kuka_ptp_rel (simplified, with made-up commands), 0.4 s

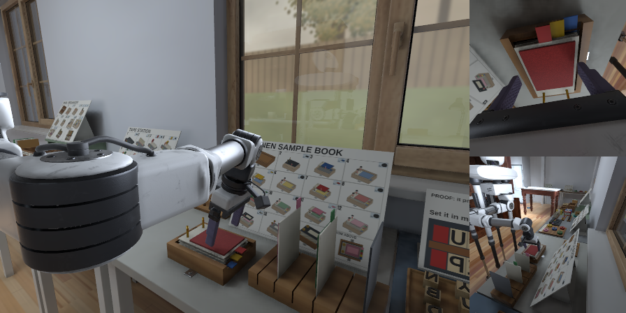R joints 87 90 -91 108 -75 85 -78, 636 -200 84, -2 28 -96, -99 -15 -2, 99. Torso joints 605. Base. Camera 222 -593 392, 74 64 -21, 65 -76 -1

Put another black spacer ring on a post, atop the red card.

PTP_REL {A1 -8.10, A2 0.46, A3 0.44, A4 -1.51, A5 -1.61, A6 1.29, A7 -8.67}
GRIP(30.3)
